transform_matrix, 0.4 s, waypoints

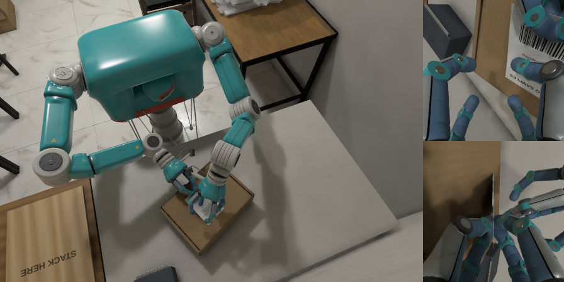R 538 -4 117, 87 35 -34, 48 -57 66, 0, tips 0 -6 122, 6 0 122, 0 6 122, -5 0 123. L 615 4 141, 36 -50 -79, -90 3 -43, 56, tips 0 35 123, 34 0 123, 0 -35 123, -35 0 123. Base. Camera 811 -25 944, -46 16 -88, 39 92 -3
right matrix: -0.041 0.485 0.874 0.538 0.745 -0.568 0.350 -0.004 0.666 0.665 -0.338 0.117; gripper: 0.000; thumb: 0.000 -0.006 0.122; index: 0.006 0.000 0.122; middle: 0.000 0.006 0.122; ring: -0.005 0.000 0.123
left matrix: -0.241 -0.900 0.363 0.615 -0.868 0.033 -0.496 0.004 0.434 -0.434 -0.789 0.141; gripper: 0.056; thumb: 0.000 0.035 0.123; index: 0.034 0.000 0.123; middle: 0.000 -0.035 0.123; ring: -0.035 0.000 0.123
base: 0.000 0.000 0.000

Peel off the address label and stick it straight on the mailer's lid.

right matrix: -0.040 0.485 0.874 0.538 0.745 -0.568 0.350 -0.003 0.666 0.665 -0.338 0.116; thumb: 0.000 0.015 0.106; index: -0.021 0.000 0.101; middle: 0.000 -0.021 0.100; ring: 0.024 0.000 0.099
left matrix: -0.242 -0.900 0.364 0.615 -0.867 0.032 -0.497 0.004 0.435 -0.436 -0.788 0.139; index: 0.035 0.000 0.123
